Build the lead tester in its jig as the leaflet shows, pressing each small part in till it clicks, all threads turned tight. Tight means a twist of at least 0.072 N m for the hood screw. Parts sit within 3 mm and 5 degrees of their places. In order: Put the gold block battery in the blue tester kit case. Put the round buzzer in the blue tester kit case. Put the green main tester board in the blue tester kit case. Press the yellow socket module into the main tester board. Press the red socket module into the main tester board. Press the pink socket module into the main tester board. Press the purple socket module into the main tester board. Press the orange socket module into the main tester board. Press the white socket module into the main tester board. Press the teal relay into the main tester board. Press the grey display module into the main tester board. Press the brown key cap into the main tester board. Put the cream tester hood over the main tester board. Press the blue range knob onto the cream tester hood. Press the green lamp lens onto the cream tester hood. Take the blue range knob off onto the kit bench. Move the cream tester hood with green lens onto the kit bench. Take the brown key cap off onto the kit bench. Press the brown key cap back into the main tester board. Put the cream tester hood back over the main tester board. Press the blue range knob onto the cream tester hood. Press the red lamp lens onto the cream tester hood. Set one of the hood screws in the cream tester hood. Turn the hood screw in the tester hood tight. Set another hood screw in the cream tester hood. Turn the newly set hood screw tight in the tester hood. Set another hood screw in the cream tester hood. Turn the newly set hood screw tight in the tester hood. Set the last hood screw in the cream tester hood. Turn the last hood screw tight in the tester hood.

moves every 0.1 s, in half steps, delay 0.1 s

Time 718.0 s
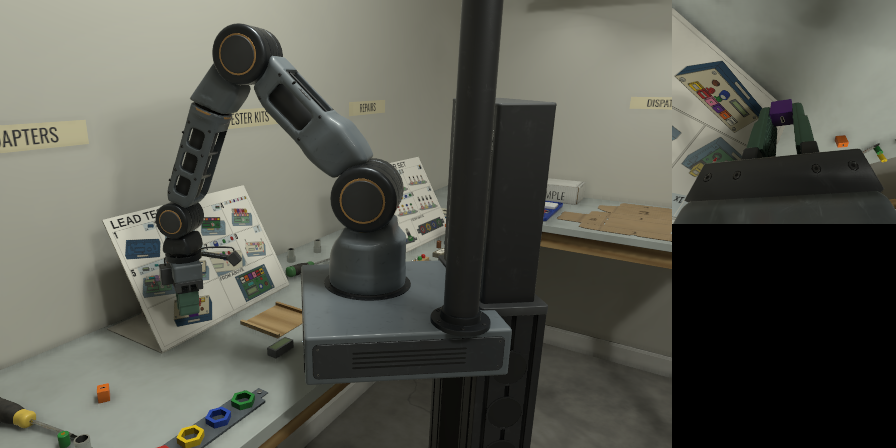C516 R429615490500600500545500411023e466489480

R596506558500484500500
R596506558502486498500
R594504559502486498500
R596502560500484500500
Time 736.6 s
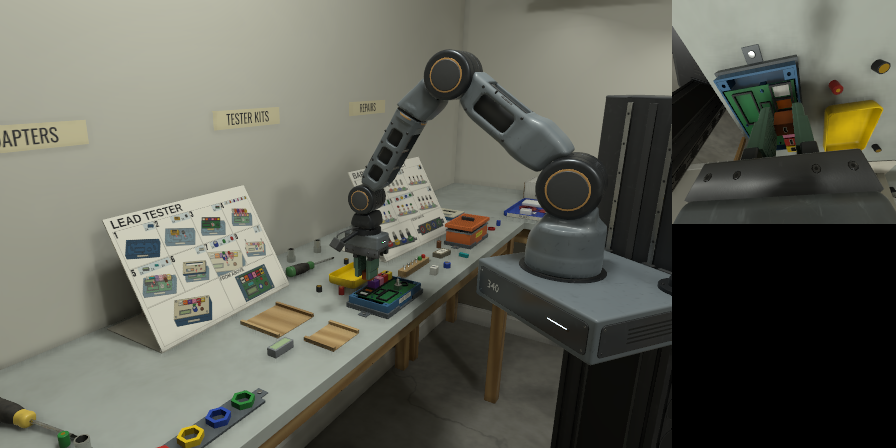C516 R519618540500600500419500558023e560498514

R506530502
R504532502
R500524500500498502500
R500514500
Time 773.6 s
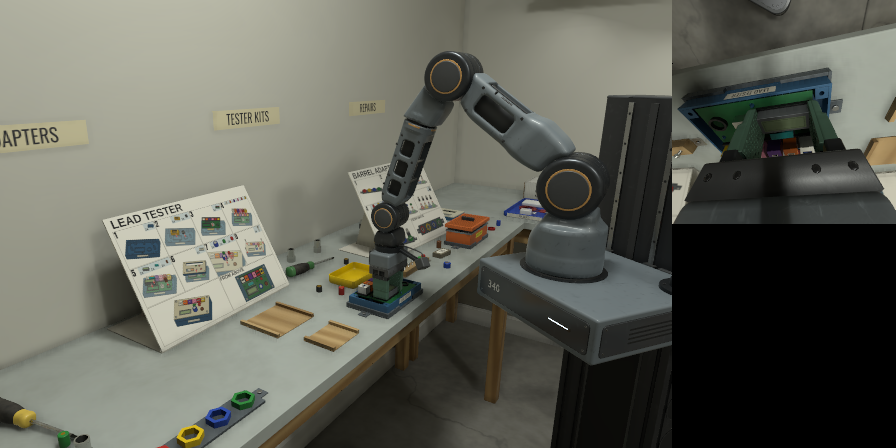C516 R532627534499600500442500419055e560499516

R500508500
R500504500
R500502500500500500510
R500500500500500500508
hold
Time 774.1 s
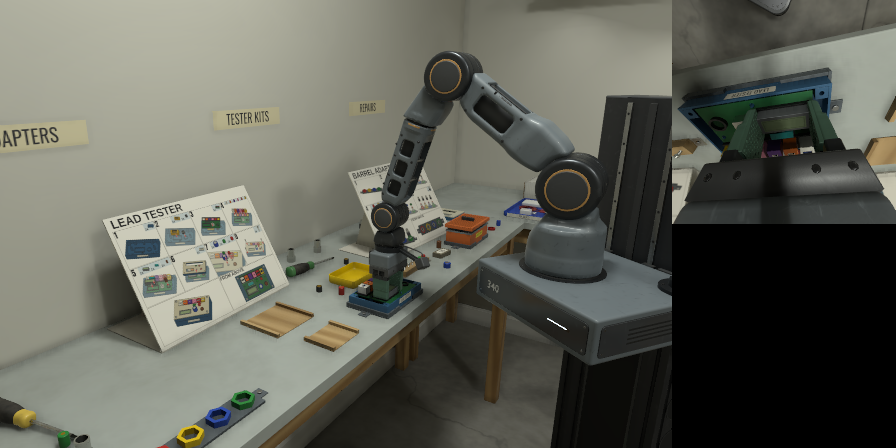C516 R532627534500600500442500419055e560499515

hold
hold
hold
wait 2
R500472498
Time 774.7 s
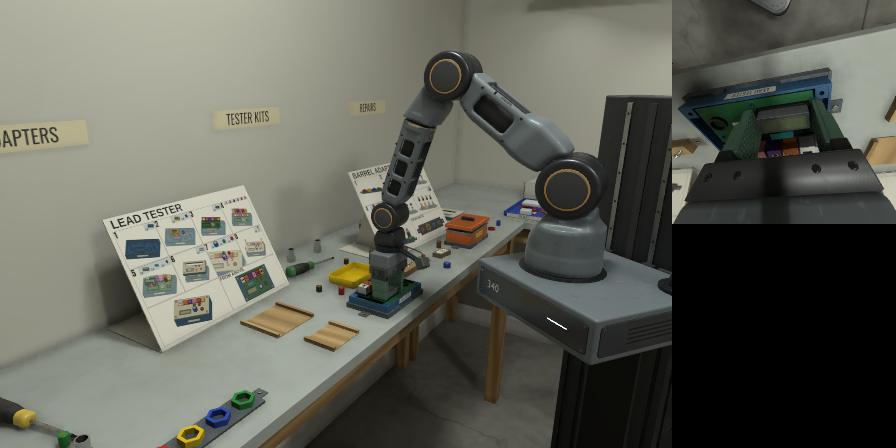C516 R532626534499600500442500419063e560499515

R497444492500498500500
R488430473500484500500
R481432454500468500500
R476438446500454500500
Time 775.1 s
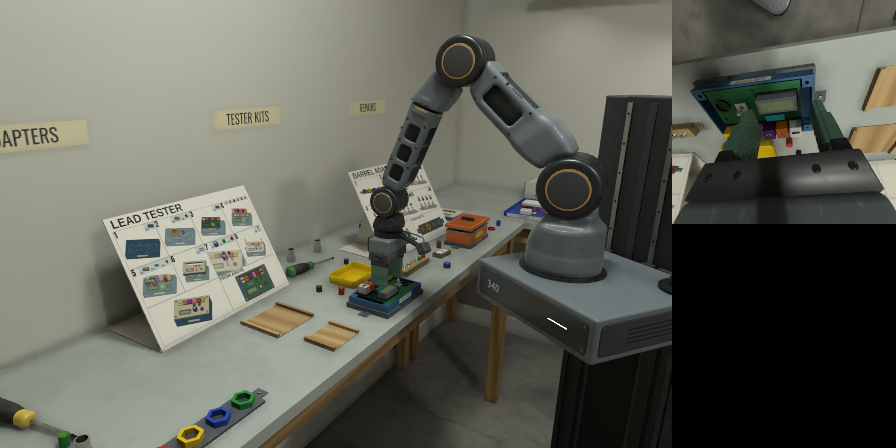C516 R530613529499600501452500412063e566490508

R476446446500446498500
R476450448500442498500
R476452446500442500500
R476452446500444500500
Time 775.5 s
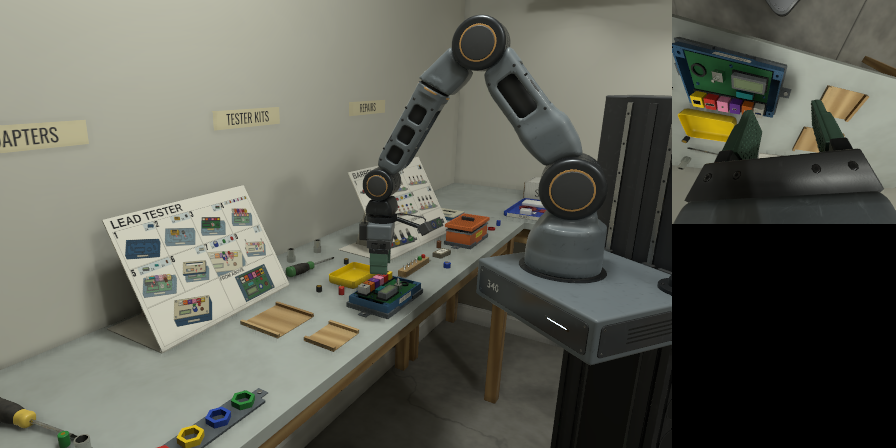C516 R524601516499600501497501400063e570483498

R478454448498446500500
R479460456498452498500
R483466463500462500500
R486474469500476500500
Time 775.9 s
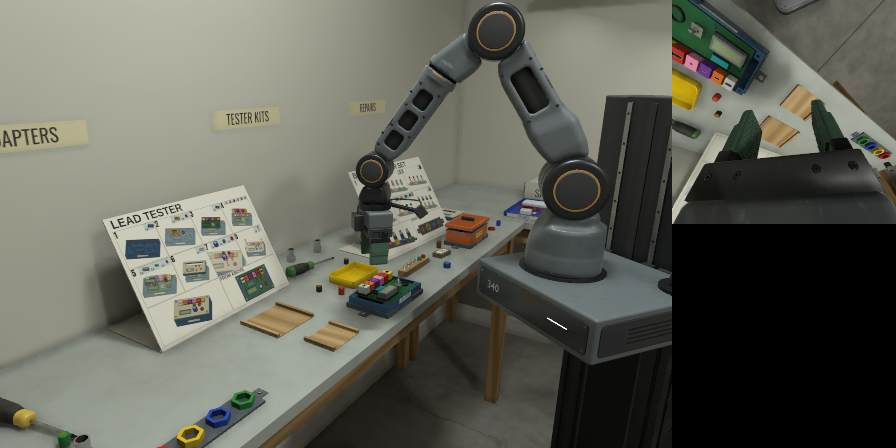C516 R520592507500600501529501404063e574480492

R490480475500486500500
R493488487
hold
hold
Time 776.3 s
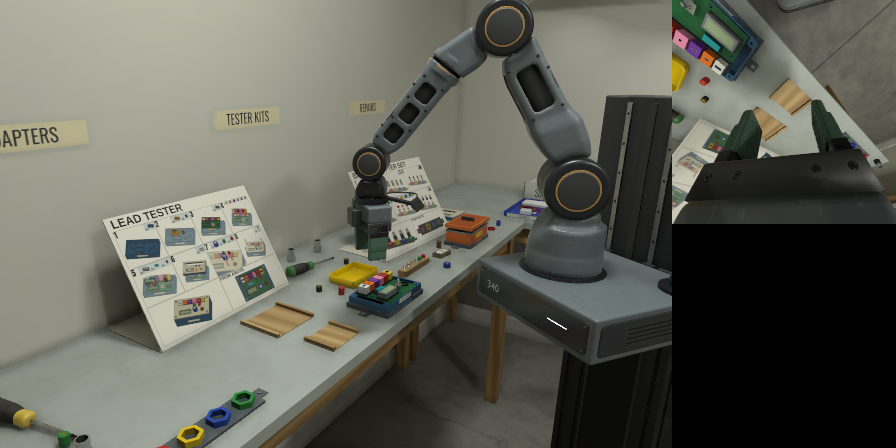C516 R519590505500600501533501405063e575479490

hold
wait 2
B500500506
B500500516
B500500529
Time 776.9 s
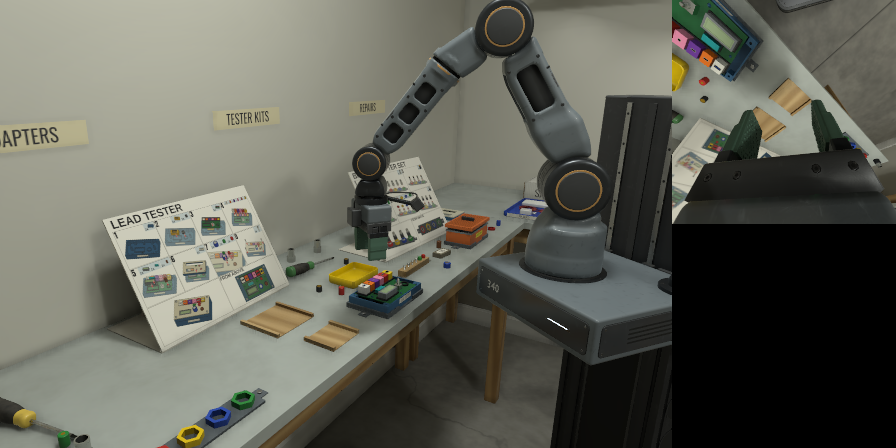C516 R519590503500600501534501406063e575479489

R500500498 B500500541
B500500551
R500500498 B500500560
R500500498 B500500567
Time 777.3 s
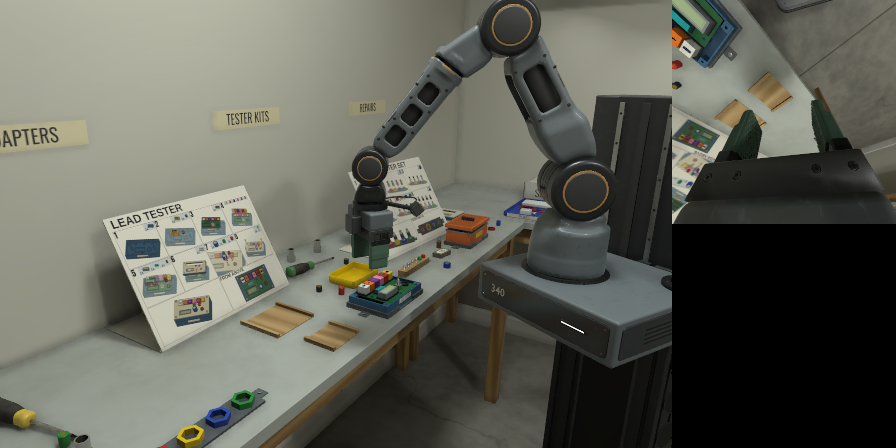C516 R518590487500600501547501412063e575479482

B500500572
B500500577
B500500580
B500500580
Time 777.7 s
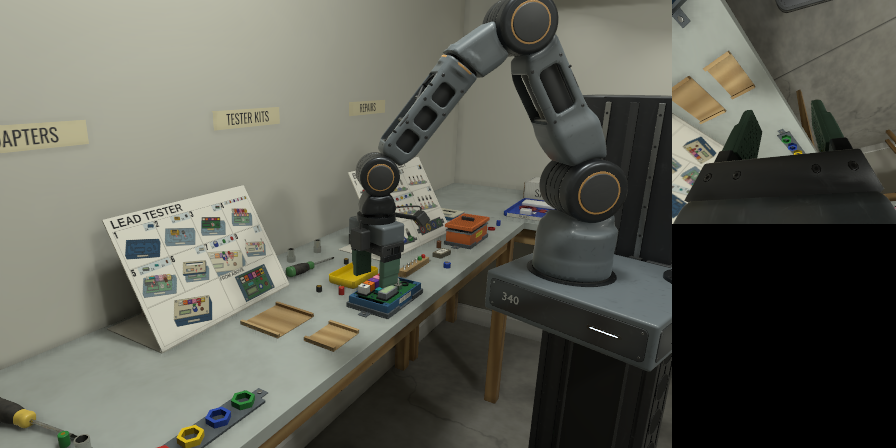C516 R521590460500600501568501426063e578479471

B500500579
R500500500 B500500576
B500500572
B500500565
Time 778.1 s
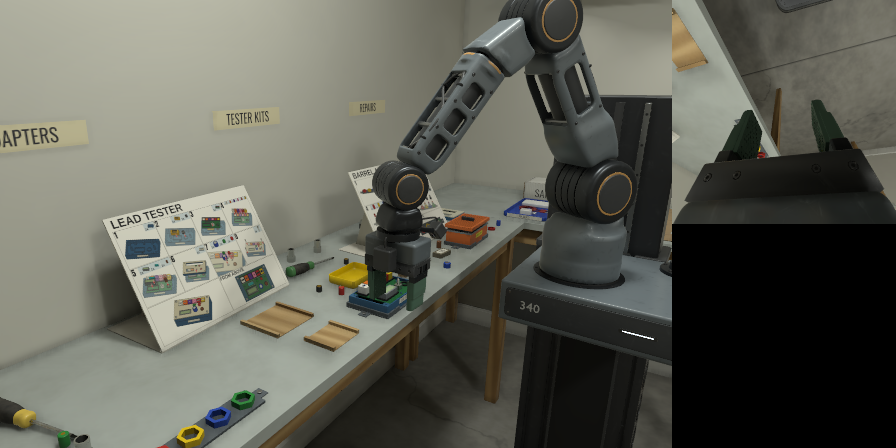C516 R529590438499600501582501443063e582479461

B500500556
B500500547
B500500537
R500500502 B500500525
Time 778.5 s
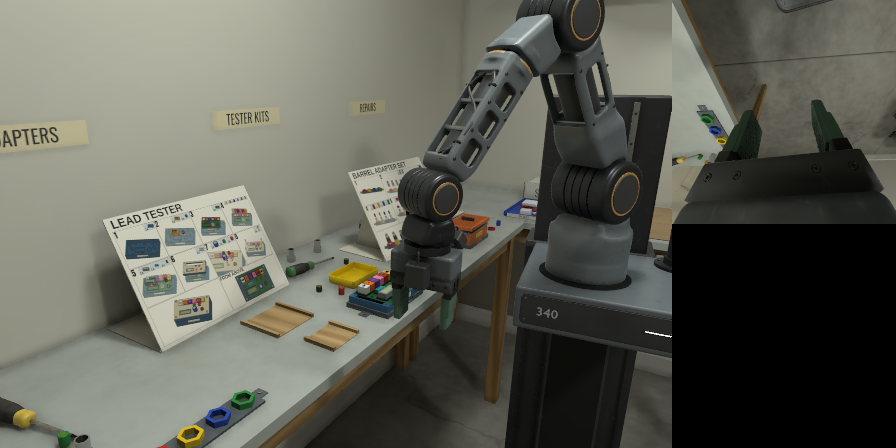C516 R537590425499600500589501454063e587479455

R498500502 B499500513
R498500502 B498500504
B492500500
B484500499
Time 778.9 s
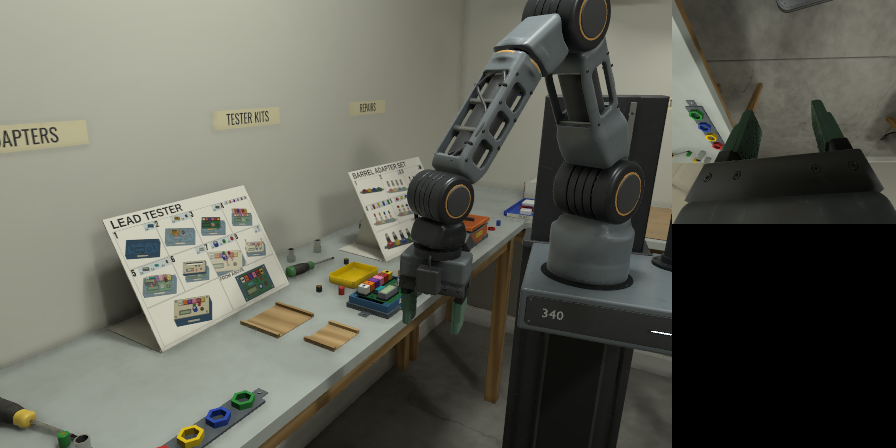C516 R538591426499600501590501456063e588479455

B474500499
B466500500
B458500501
B451500501
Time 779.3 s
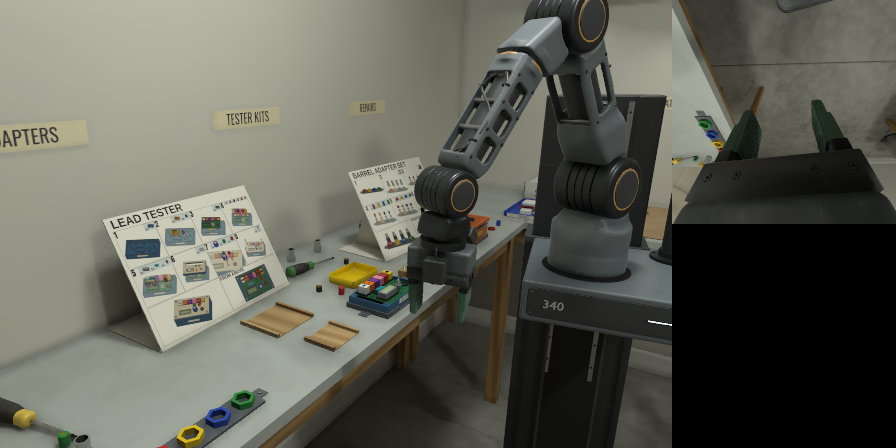C516 R543591438499600500590501456063e593479468

B445500501
B440500501
B436500501
B432500501
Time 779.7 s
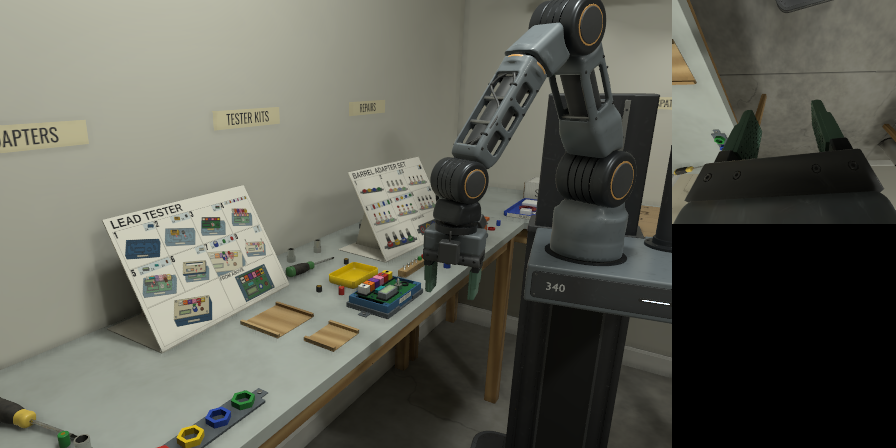C516 R554591461499600500590501456063e604479490

B429500501
B428500500
B429500500
B430500500
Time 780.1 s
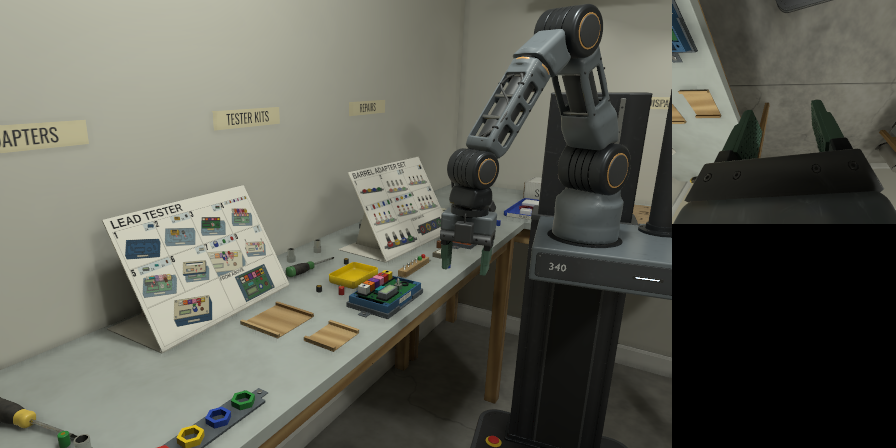C516 R567590488499600500590501456063e617479518

B432500501
B436500501
B440500501
B445500500
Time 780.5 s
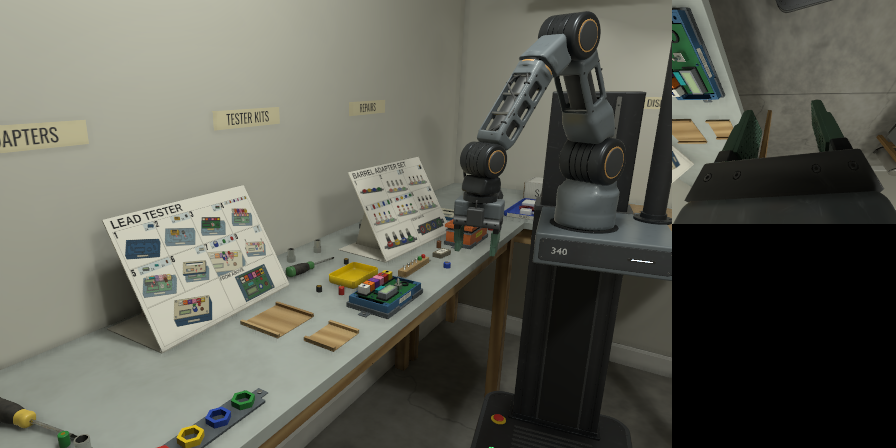C516 R580590516499600500590501456063e629479543

B452500500
B459500500
B467500500
B475500500
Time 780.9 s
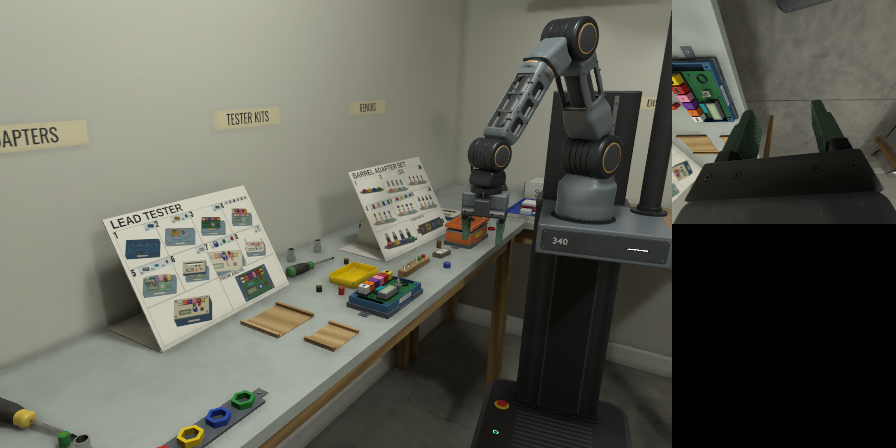C516 R587590531499600500590501456063e636479560

B484500500
B492500500
B498500497
B500500491
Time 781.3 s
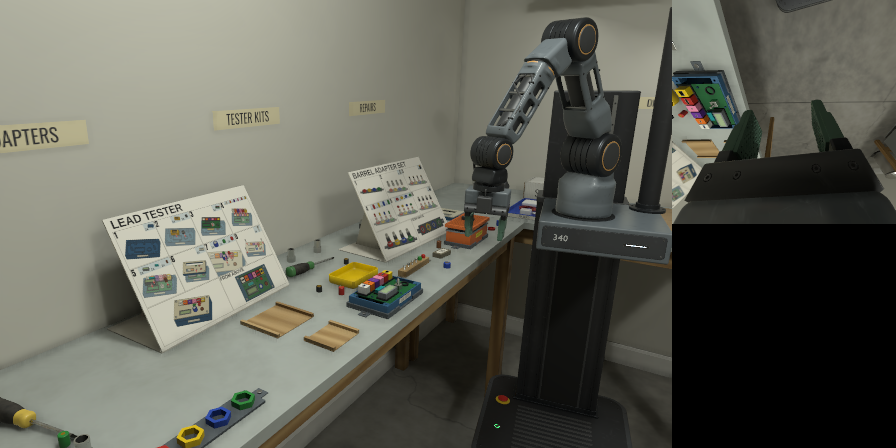C516 R588590534499600500590501456063e638479564

B501500481
B500500472
R498500502 B500500465
B500500458
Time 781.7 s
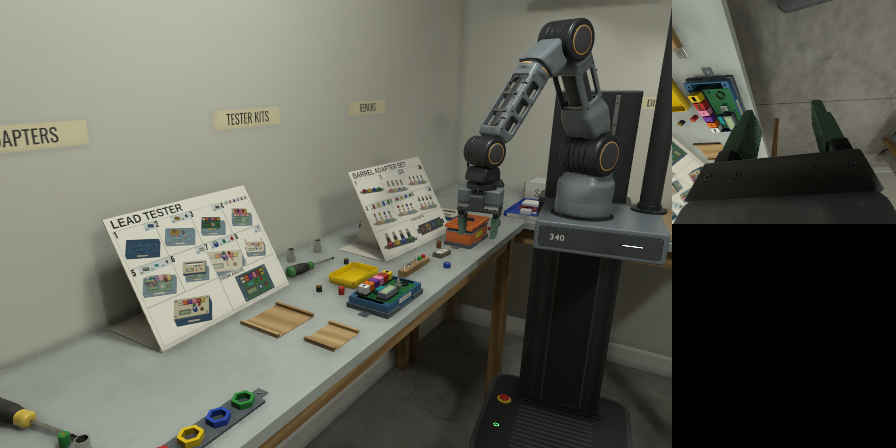C516 R584590541499600500586501450063e636479567

B500500451
B500500445
B500500439
B500500434
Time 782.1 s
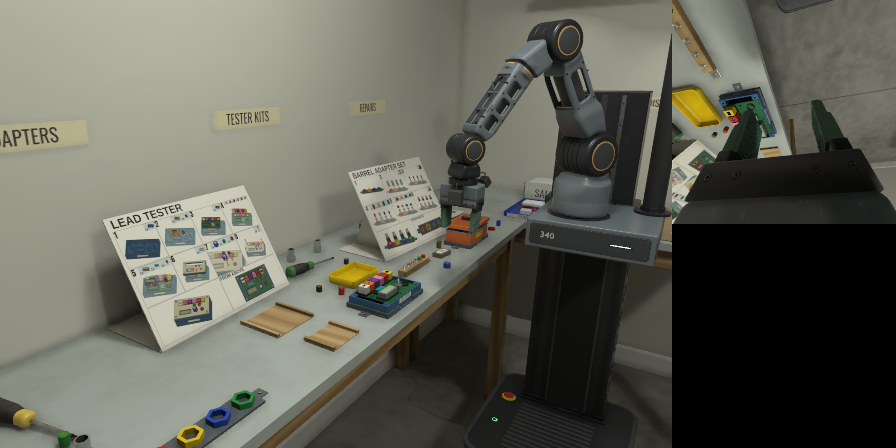C516 R575590558499600501576501435063e632479573

B500500428
R500500502 B500500424
B500500421
B500500418
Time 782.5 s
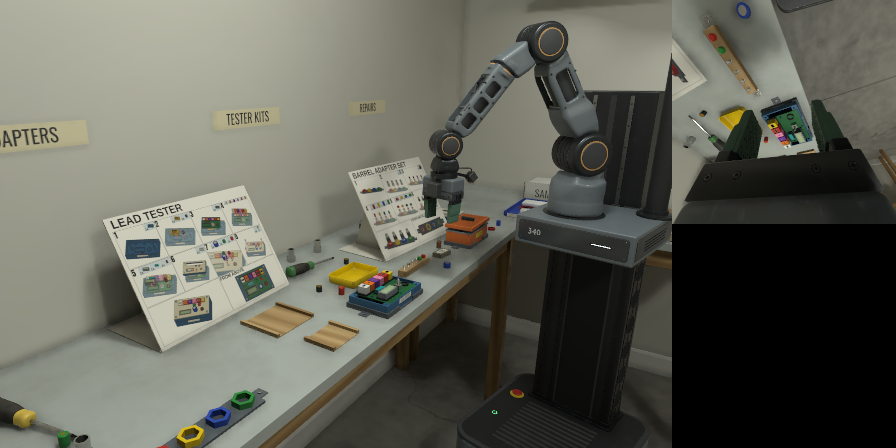C516 R569590582500600501559501419063e628479584

B500500416
B500500415
B500500415
B500500415
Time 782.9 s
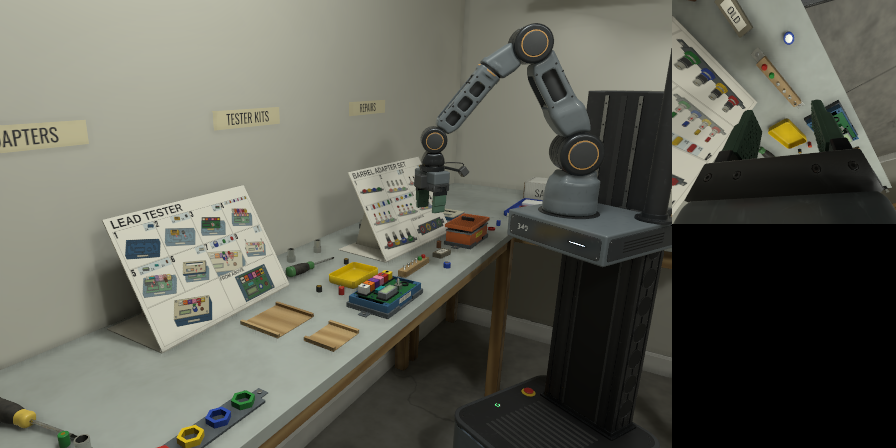C516 R569591606500600501540501408063e626479596

B500500416
B500500419
B500500422
B500500425
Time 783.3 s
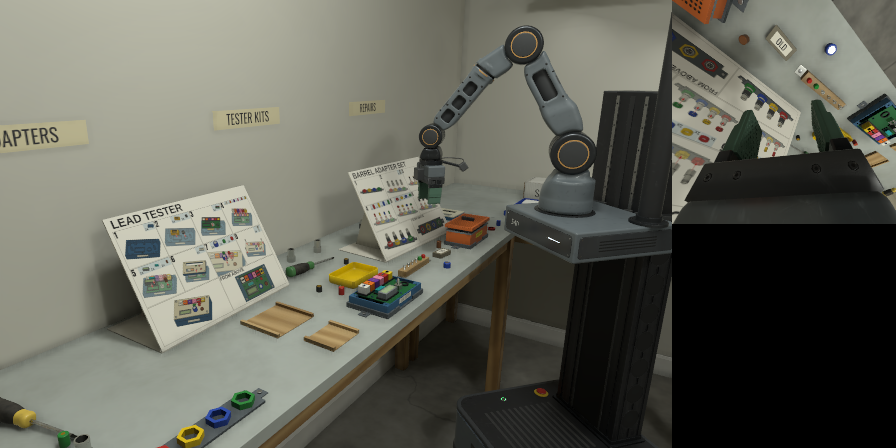C516 R574591631500600501517501401063e627479608

B500500430
B500500435
B500500441
B500500447
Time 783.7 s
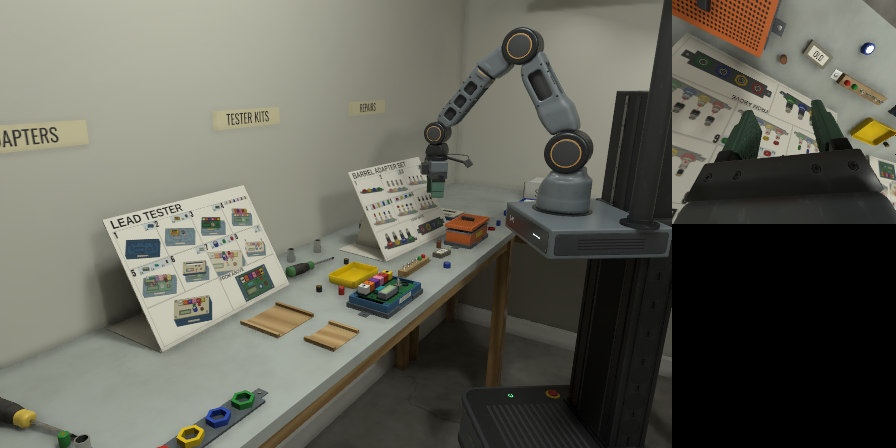C516 R584591653500600501495501400063e631479618

B500500454
R500500498 B500500461
B500500468
B500500476
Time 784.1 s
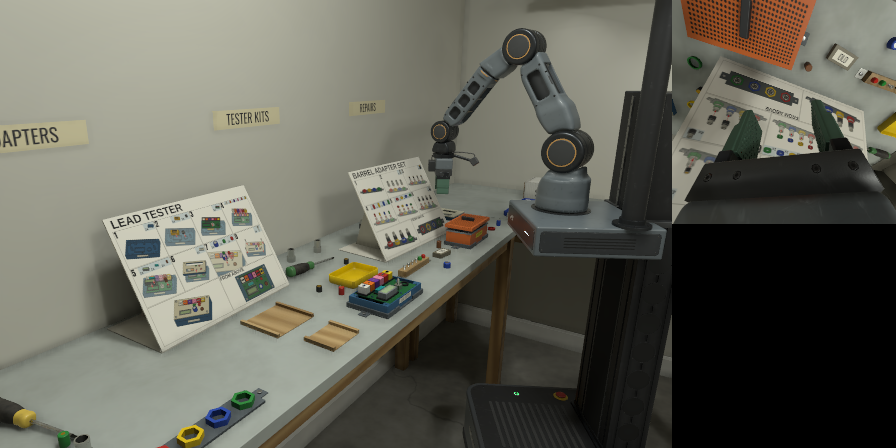C516 R591591662500600501484501401063e633479623

R498500500 B500500484
B500500493
hold
hold
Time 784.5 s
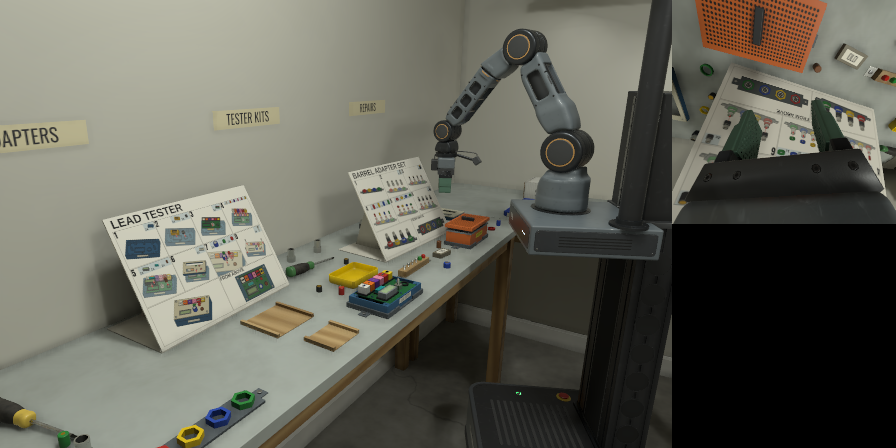C516 R592591664500600501482501402063e634479624

R495516486502486498500 B500500500
R488532469504470496500
R485542461506454494500
R485546461507444492500
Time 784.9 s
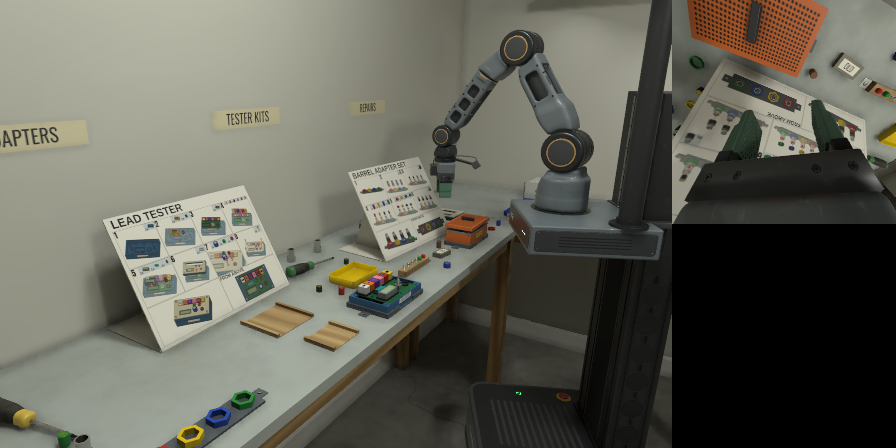C516 R590596659502600504502504400063e630481624

R487548463507438490500
R487548465505438488500
R490548469505442488500
R492546475505446488467
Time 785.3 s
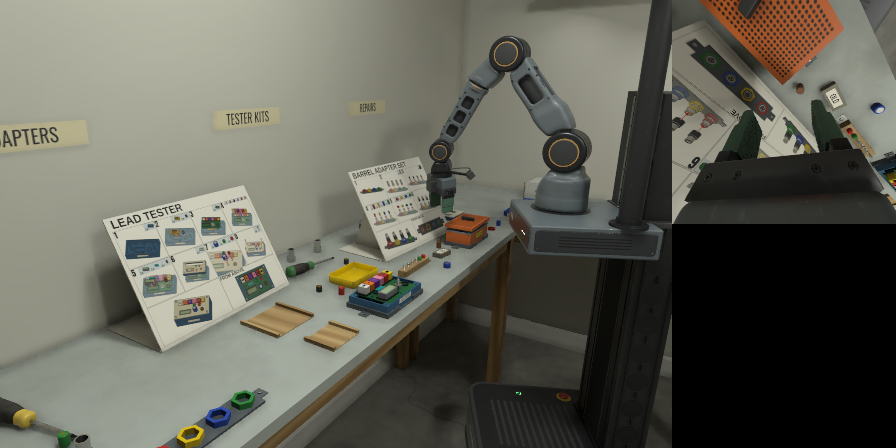C516 R587608651508599511550506414063e622485623

R495542482503454490500
R497534488501462492500
R499530492501468492500
R499528492503472492500
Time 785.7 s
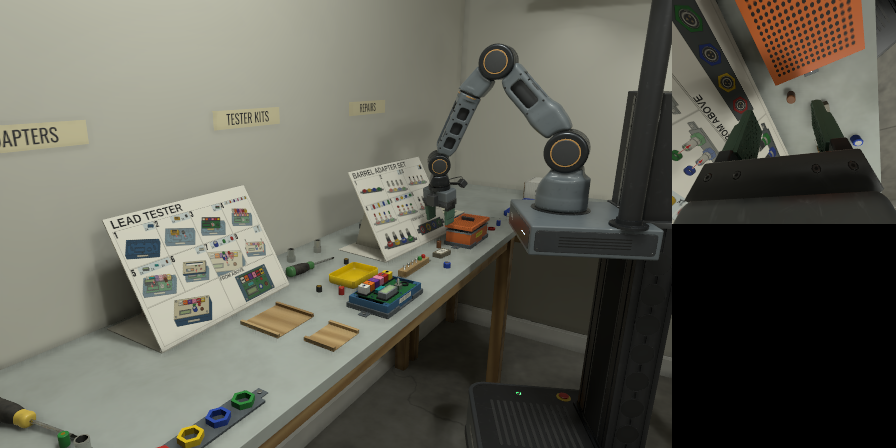C516 R587615648511598515572502431050e615490623

R498532494502474494500
R498536494500478494500
R498536496500486496500
R498532498
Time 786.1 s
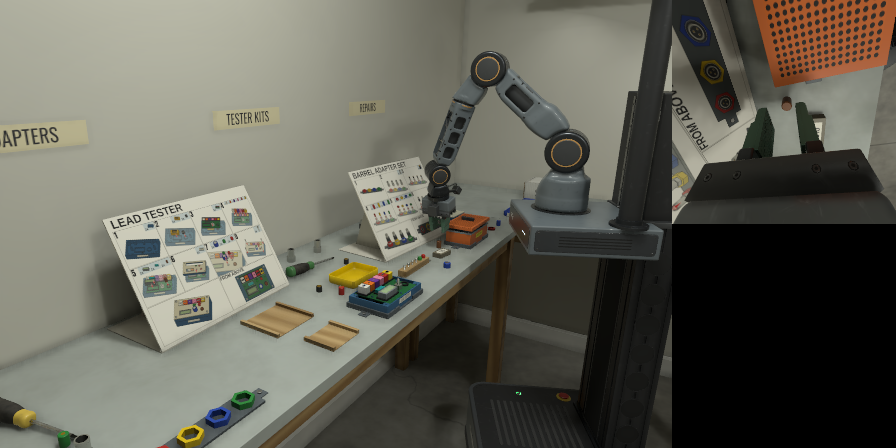C516 R586623647512598517581500442030e609495624

R500520498
hold
hold
hold
hold
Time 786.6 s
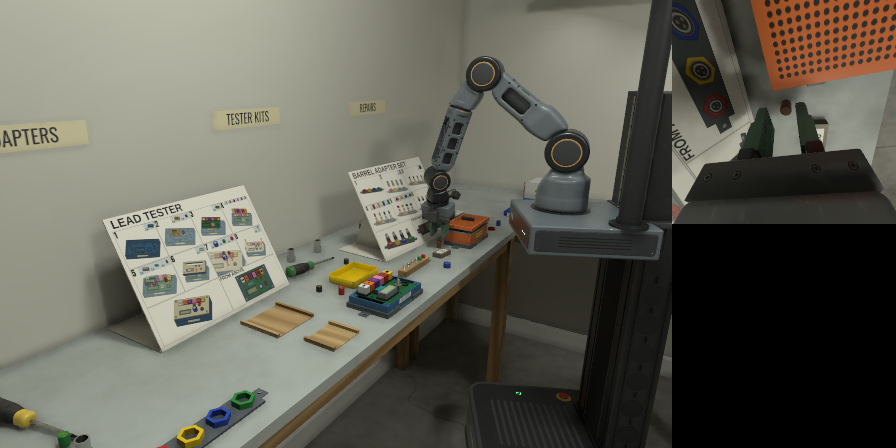C516 R586624647512598517581500441030e608497625

R500522498
R500542496
R498544496
R498532498
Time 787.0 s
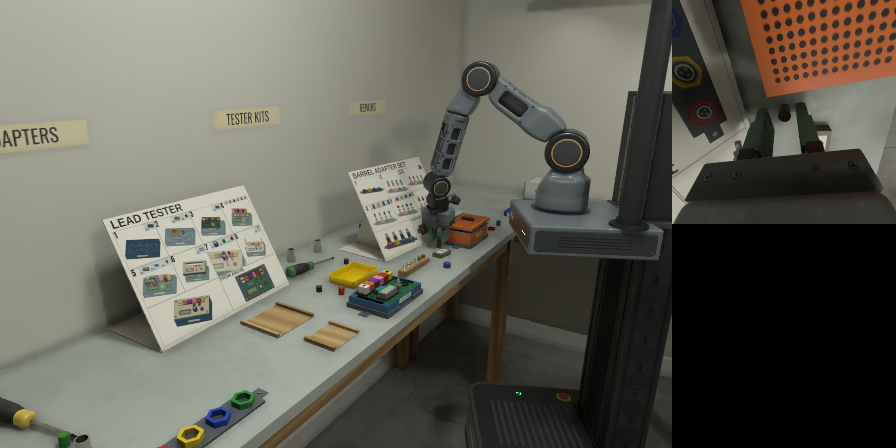C516 R586631646512598517581500441030e604502626

R500516500
R500506500
hold
hold
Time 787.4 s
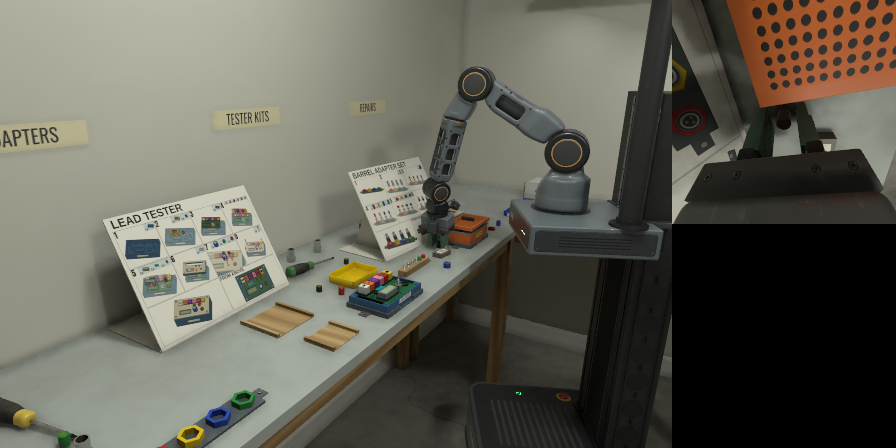C516 R586633646512598517581500441030e603504627

hold
hold
hold
R500500500500500500470
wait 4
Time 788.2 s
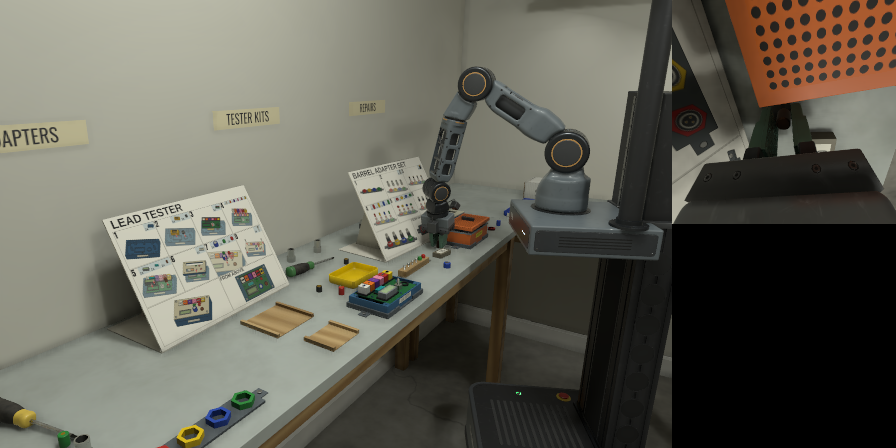C516 R586633646512598517581500441014e603504627

hold
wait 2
R498468498
R495440490500502500500
R485430463500514502500
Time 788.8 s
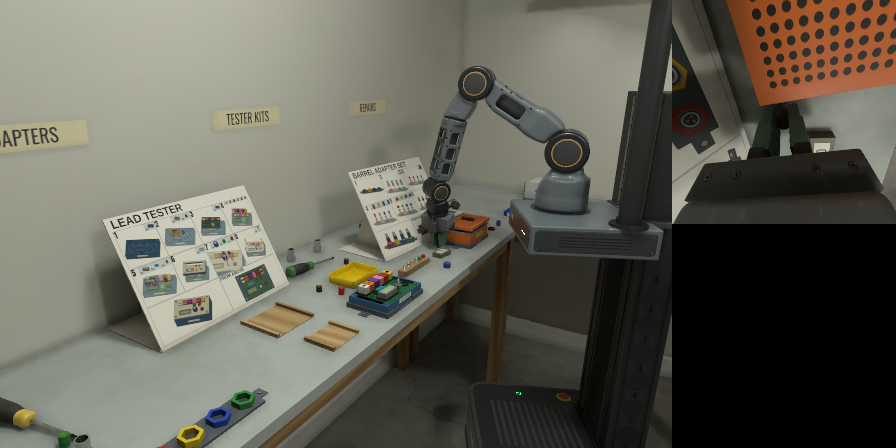C516 R586627645512598517581500441014e606499624

R473438434498528504500
R462458417498544506500
R463478413495556508500
R462490415495562508500
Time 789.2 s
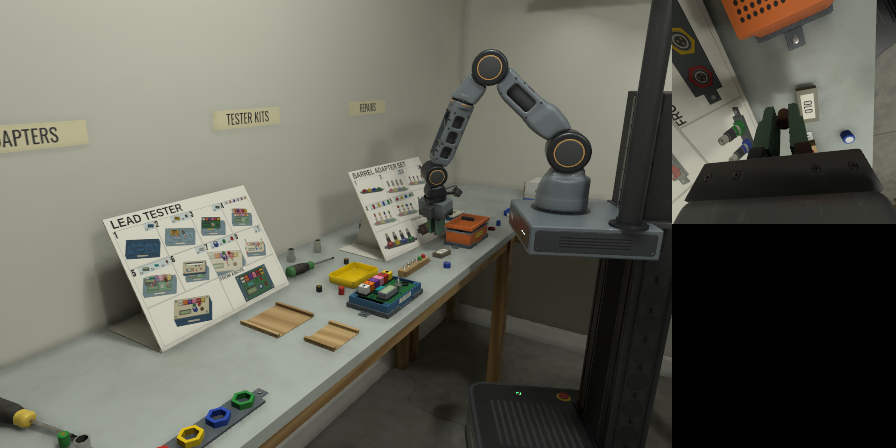C516 R580618632512598513564502423014e608492613

R462496415495564508500
R461498413495564508500
R461498413496564506500
R461498413494564504500
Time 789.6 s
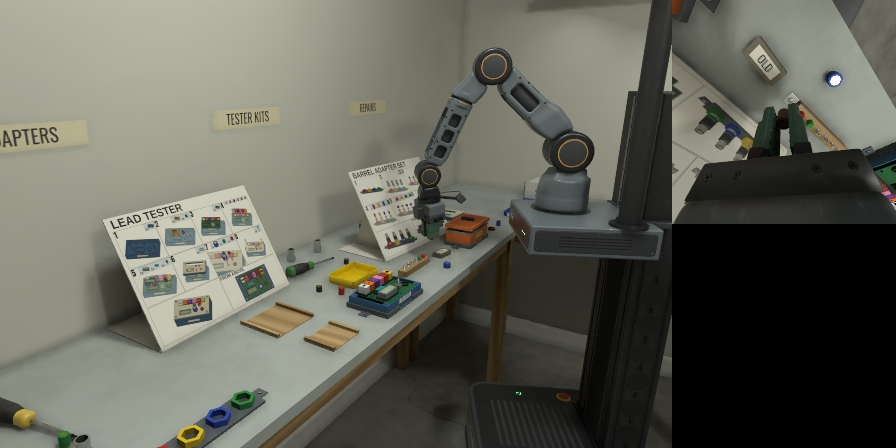C516 R572616614511599505523503403014e606493605

R463498413494564502500
R463498413494564500500
R461498413496564500500
R462498415496564498500
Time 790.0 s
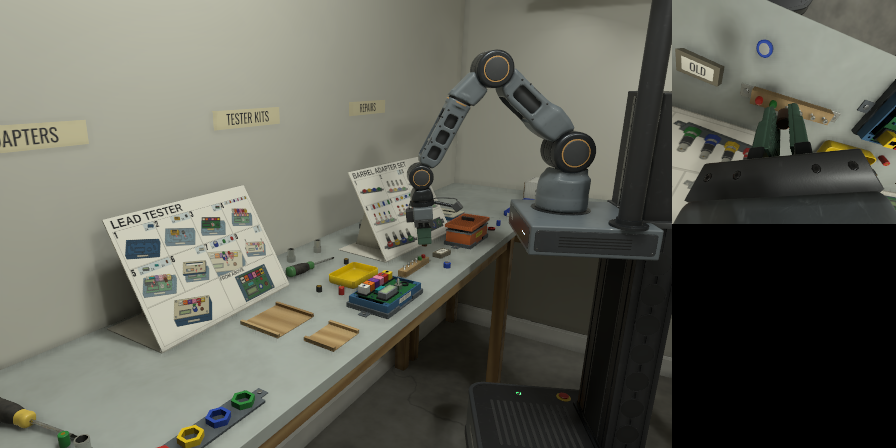C516 R563615593510599496471499404014e604495597

R462498415494564498500
R460498415494564496500
R463498413494564496500
R463498413494564494500
